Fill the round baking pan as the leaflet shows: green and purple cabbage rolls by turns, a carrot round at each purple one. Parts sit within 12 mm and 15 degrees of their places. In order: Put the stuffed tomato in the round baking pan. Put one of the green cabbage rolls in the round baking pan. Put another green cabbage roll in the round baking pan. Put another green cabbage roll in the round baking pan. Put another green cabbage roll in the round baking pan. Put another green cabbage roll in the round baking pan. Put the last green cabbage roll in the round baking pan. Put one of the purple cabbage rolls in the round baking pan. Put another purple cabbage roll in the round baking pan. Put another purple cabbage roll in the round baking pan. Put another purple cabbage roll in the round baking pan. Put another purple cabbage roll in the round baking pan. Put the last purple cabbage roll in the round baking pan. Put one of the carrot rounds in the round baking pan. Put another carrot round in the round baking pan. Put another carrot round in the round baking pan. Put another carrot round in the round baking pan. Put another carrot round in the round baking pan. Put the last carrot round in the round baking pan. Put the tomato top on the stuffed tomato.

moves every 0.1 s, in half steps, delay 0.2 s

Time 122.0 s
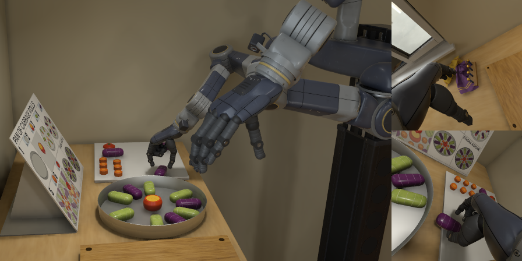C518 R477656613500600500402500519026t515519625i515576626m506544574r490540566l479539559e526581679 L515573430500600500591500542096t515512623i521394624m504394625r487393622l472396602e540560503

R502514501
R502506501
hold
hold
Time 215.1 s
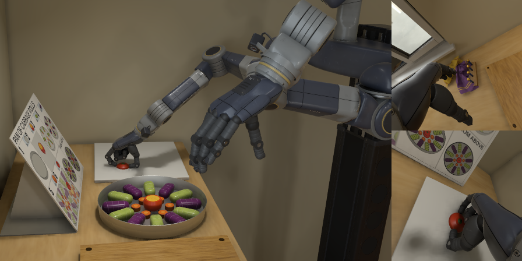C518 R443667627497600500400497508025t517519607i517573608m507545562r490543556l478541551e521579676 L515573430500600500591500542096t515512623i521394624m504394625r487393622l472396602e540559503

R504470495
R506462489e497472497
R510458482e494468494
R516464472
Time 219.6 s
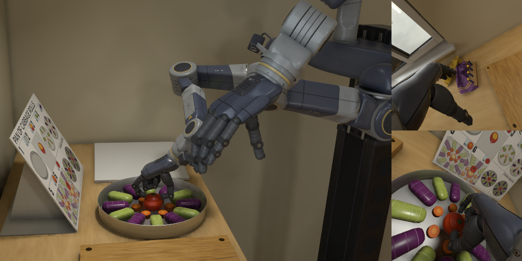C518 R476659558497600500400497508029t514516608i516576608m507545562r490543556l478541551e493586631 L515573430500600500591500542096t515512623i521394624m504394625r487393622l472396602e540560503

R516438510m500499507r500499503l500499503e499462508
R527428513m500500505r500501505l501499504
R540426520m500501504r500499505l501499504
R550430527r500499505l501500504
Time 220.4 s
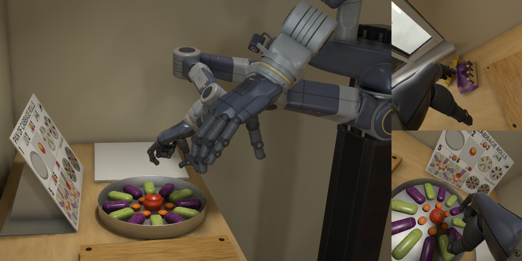C518 R491633567496600500400496507035t515512611i515581612m506544574r490541566l479539559e495573638 L516573430500600500591500542096t515512623i521394624m504394625r487393622l472396602e540560503

R529496514
R518500510
R509500505
hold
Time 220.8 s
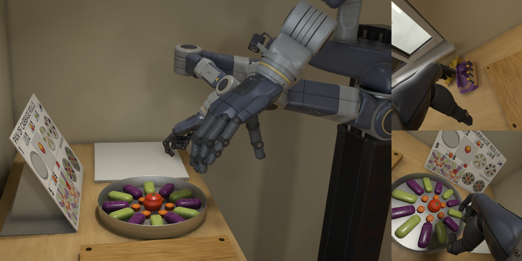C518 R497631570496600500400496507035t515512611i515581612m506544574r490540566l479539560e495573639 L515573430500600500591500542096t515512623i521394624m504394625r487393622l472396602e540560503

hold
hold
hold
hold
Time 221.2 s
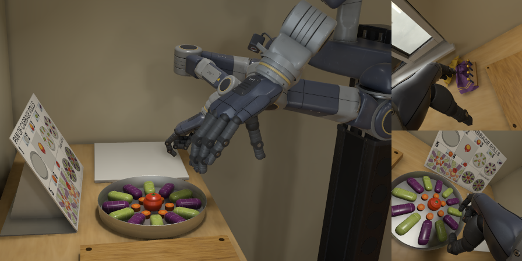C518 R497631570496600500400496507035t515512611i515581612m506544574r490540566l479539560e495573639 L515573430500600500591500542096t515512623i521394624m504394625r487393622l472396602e540560503

hold
hold
hold
hold
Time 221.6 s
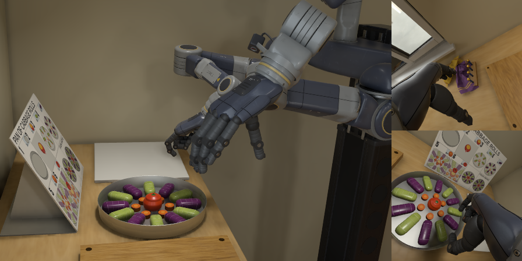C518 R497631570497600500400497507035t515512611i515581612m506544574r490540566l479539560e495573639 L515573430500600500591500542096t515512623i521394624m504394625r487393622l472396602e540560503

hold
hold
hold
hold
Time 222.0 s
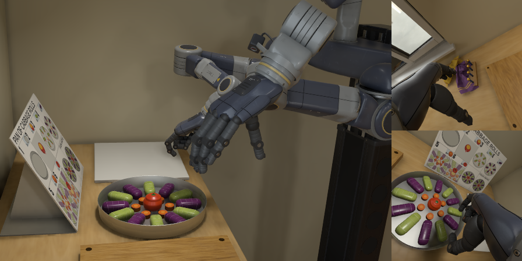C518 R497631570497600500400497507035t515512611i515581612m506544574r490540566l479539560e495573639 L515573430500600500591500542096t515512623i521394624m504394625r487393622l472396602e540560503

done
